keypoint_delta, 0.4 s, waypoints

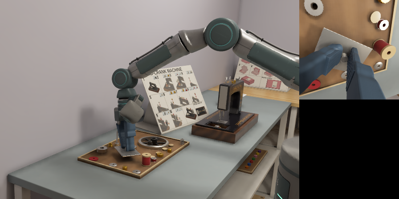R -49 471 1234, 11 96 -24, 55 -26 -79, 14. Base. Camera 521, 1 23 97, 100 -5 0

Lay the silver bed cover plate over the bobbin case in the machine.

R553427539492499495469501494
